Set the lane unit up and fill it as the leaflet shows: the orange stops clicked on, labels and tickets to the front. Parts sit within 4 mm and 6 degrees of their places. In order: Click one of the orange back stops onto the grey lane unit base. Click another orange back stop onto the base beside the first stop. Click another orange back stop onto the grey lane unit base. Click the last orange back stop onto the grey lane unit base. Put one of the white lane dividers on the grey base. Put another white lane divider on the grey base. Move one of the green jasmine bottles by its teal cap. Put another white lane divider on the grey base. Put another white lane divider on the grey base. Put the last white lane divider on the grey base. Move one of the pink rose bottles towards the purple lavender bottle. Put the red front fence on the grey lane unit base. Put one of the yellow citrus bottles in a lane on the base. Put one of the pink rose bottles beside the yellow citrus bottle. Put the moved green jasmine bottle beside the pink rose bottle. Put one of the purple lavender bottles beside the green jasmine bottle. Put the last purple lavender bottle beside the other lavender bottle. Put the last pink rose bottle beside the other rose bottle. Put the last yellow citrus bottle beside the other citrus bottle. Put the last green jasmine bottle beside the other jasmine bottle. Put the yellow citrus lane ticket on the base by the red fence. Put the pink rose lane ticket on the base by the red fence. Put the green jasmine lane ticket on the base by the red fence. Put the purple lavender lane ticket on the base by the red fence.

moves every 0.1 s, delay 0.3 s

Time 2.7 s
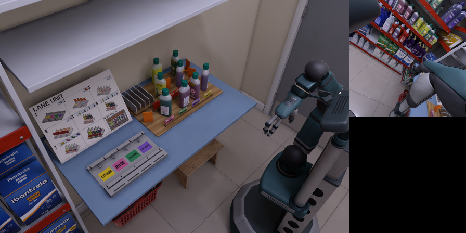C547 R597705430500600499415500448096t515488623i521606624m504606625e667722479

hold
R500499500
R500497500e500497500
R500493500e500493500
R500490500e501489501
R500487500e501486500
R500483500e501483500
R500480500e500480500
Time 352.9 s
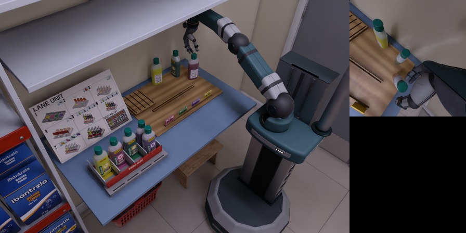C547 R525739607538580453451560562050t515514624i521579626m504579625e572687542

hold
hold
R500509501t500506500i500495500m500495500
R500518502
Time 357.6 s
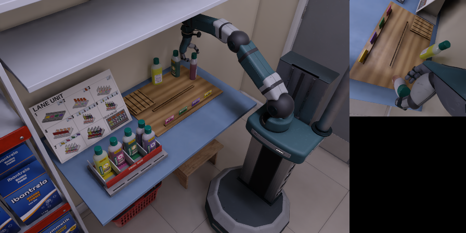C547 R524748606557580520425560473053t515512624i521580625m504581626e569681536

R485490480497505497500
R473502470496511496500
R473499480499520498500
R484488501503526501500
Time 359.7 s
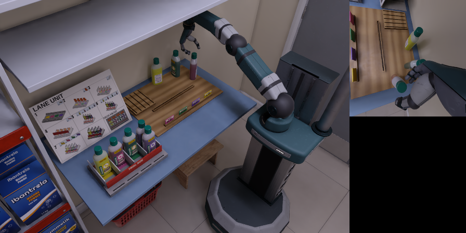C547 R524738608559580491421560512053t515513624i521580625m504581626e569688541

R500520500t500504500i500495500m500495500
R500512500t500504500i500495500
R500504500t500504500i500495500m500496500
Rt500499500i500495500m500495500
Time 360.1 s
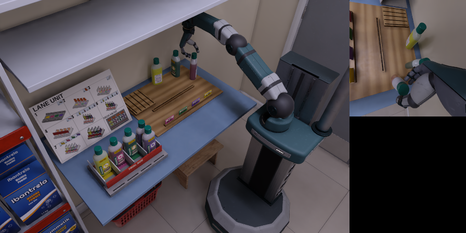C547 R524746608560580491421560512043t515517624i521575625m504575625e569688541

Ri500495500
Ri500495500m500496500
Rt500501500i500495500m500495500
Ri500495500
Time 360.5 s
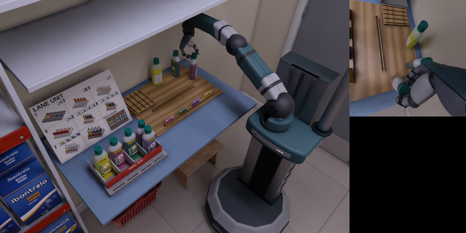C547 R524747608559580491421560512038t515517625i521569625m504570625e569688541

Ri500501500m500495500
Ri500501500m500495500
Rm500495500
Rt500507499i500496499m500500499
R500501500500498500500t500511499i499493499m500500499
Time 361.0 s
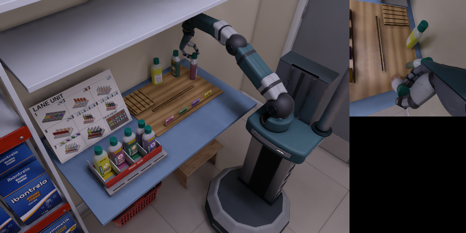C547 R524747608559580491421560512035t515514625i521565626m504563625e569688541

R500501498500487500500t500510499i499494499
R500501496500475500500m501498499
R501501495500467500500t500510499i500496499
R502501495500463500500
R501501495500464500500t500511499
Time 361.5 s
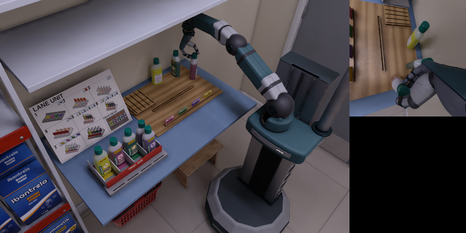C547 R524747608560580495420560507033t515515625i521564626m504563625e569687540

R501501496500470500500t500512499i500495499m500497499
R501501498500482500500t499513498i500495498
R501501499500492500500t500513498i500494498m500496499
R500501500
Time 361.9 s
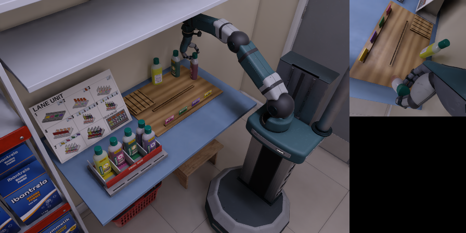C547 R525747607555580523426560469033t516515625i521563626m504563625e570681537

hold
Rt498509499i500496499m500497499
Rt499503500i500499500m500499500
Rt500499500i500501500m500501500
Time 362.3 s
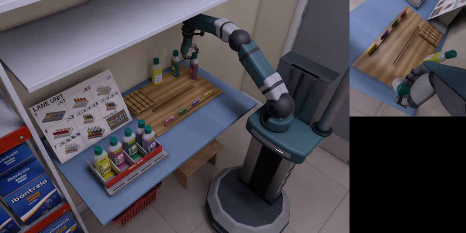C547 R525747606551580533432560457032t517516624i521563625m504564626e570678535

Rt500497500i500503500m500504500
Rt500495500i500506500m500506500
R500501500t499491500i500517500m500516500
Ri500515500
Rt499499500i500510500
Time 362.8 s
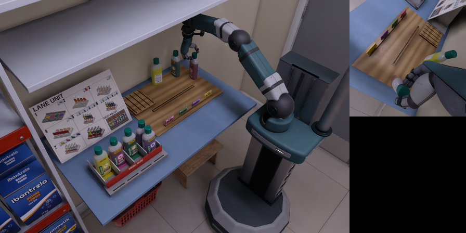C547 R525747606551580532433560457037t517513625i521565625m504566626e570679535

Rt499506500
hold
hold
hold
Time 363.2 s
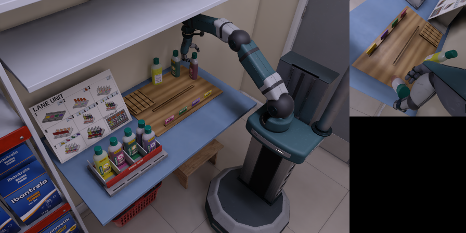C547 R525748606551580532433560457058t516507625i521580625m504580626e570679535

hold
Rt500502500
R500498500
R499489498499501499500
R495482493498502498500
R481491481496505496500
R469502472495510495500
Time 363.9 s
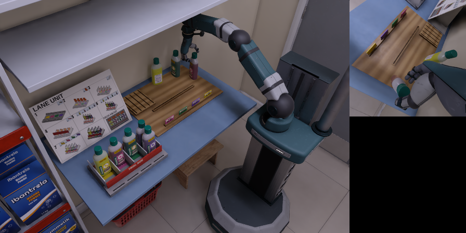C547 R525747607551580532433560457053t515513625i521580625m504580626e570679535

R471500481499518497500
R486491498503524501500
R512485517505523503500
R528486528504519503500
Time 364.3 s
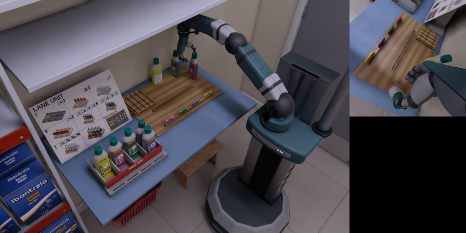C547 R518744599557579524432561459052t515514625i521580625m504580626e565684535

R528491526502513502500
R520497517501507501500
R510500508
hold
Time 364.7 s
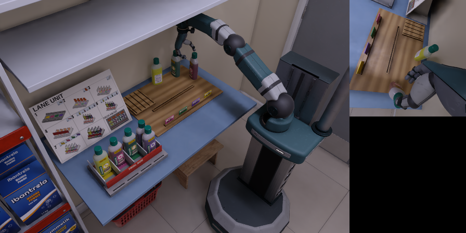C547 R520739603560579510422561485052t515514625i521580625m504580626e566685537

R500500501500500500500
hold
hold
hold
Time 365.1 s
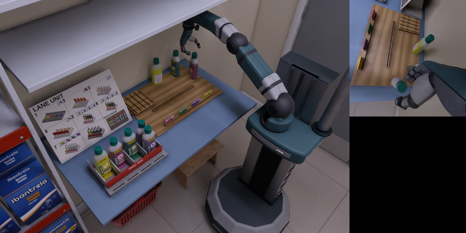C547 R525738608560580507421560491052t515514625i521580625m504580626e569685539

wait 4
R500509500t500505500i500495500m500495500
R500518500
R499523500i500495500m500495500
R499520500t500505500i500495500m500494500
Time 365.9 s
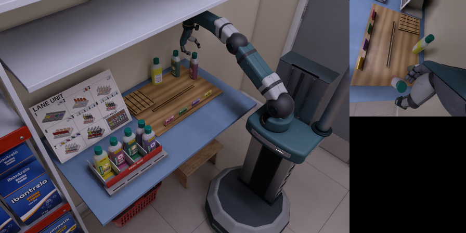C547 R525739608560580507421560491051t515514625i521580625m504580626e569685539

R500512500t500505500i500495500m500494500
Rt500500499i500495500m500494500
Ri500495500m500494500
R500503501t500501500i500495500m500494500
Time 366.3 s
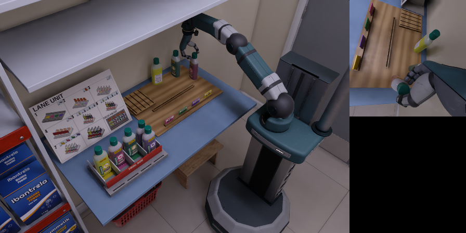C547 R525747608560580507421560491040t515518625i521573625m504573626e569686539

Rt500501500i500495500m500494500
Rt500501500i500495500m500494500
Ri500494500m500494500
Ri500494500m500499499
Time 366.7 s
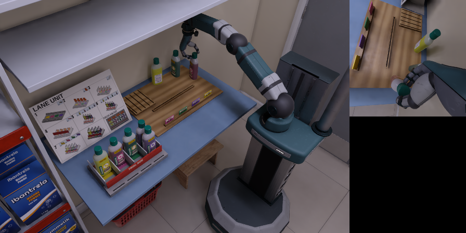C547 R525747608560580507421560491036t515515624i521567626m504566626e569686539

Ri500498500m500498499
Rt500509500i499498499m500498499
Rt501512499i499497498m500496499
R500500500500498500500t501511499m500497499
R501500498500488500500
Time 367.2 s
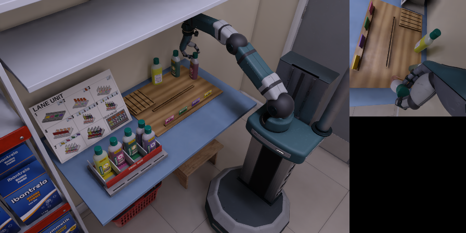C547 R525748608560580507421560491034t515513624i521562626m504562625e569686539

R501501497500477500500
R502501496500472500500
R502501496500473500500t499509499
R501501498500482500500
hold
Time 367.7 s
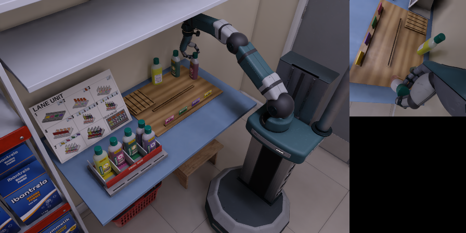C547 R525747608558580516423560478032t516515625i521562625m504561626e569684538

Rt498511499i500496499m500496498
hold
R499501500t498509499
Rt500503500i500499500m500499500
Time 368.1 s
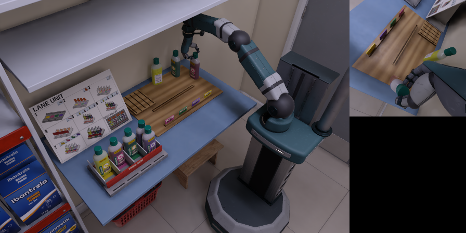C547 R525747607552580530431560459032t517514624i521562625m504562626e570680536

Rt500499500i500502500m500501500
Rt500497500i500504500m500504500
Rt500495500i500506500m500506500
Rt499491500i500516501m500518500
hold
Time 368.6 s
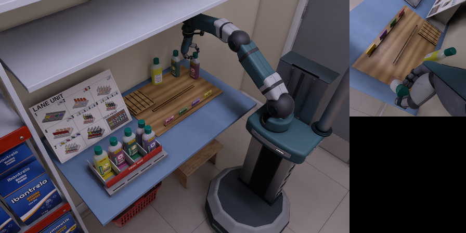C547 R525747607552580530431560459035t517513625i521563625m504562626e570680536

Rt499497500i500511500
Rt499505500
Rt499509500
hold
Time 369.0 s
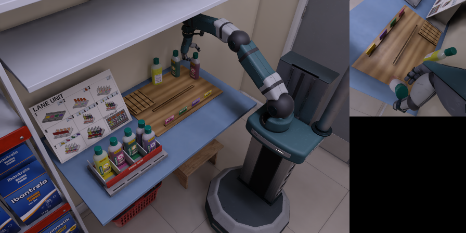C547 R525748607552580530431560459059t516504625i521578626m504578626e570680536

hold
hold
Rt500503500
hold
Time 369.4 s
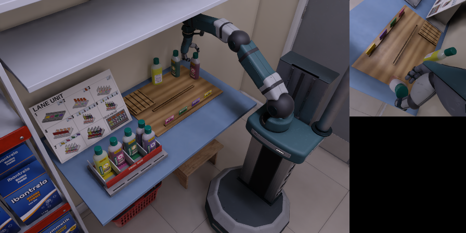C547 R525748607552580530431560459054t515511625i521580625m504580626e570680536

hold
R499498500
R497490498500502500500t500503499
R492482494499506499500
R478487482497516497500t500500499
R467498472497527496500t500499500
R478502476500536498500t500498501
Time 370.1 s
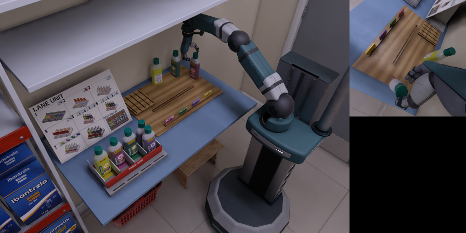C547 R525746607552580530431560460051t515514624i521580625m504580626e570680536

R501496490504541501500
R522488515504539503500
R529486534503534502500
R524492536501524501500
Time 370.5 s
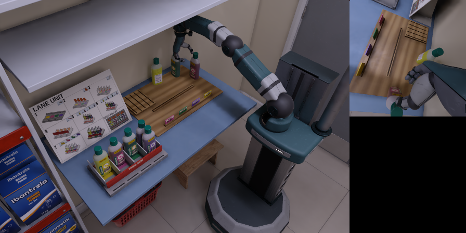C547 R515743598562578508423562483052t515514624i521580625m504581626e564685535

R516497525500515500500
R508499511
R503500504500502500500
hold
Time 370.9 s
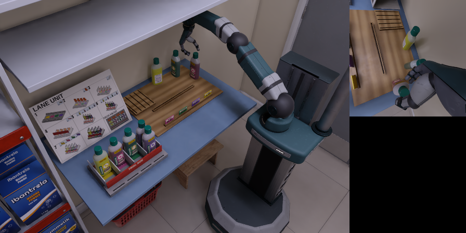C547 R524739606557580482424560524052t515513625i521580625m504581626e570686540

hold
hold
hold
hold
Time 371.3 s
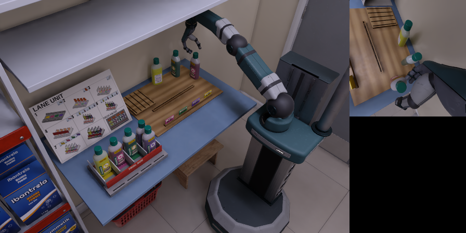C547 R527739609556580479425560528052t515513625i521580625m504581626e570690543

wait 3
R500509500t500505500i500495500m500494500
R500518499
R500522499t500505500i500495500m500494500
R499519500t500505500i500495500m500494500
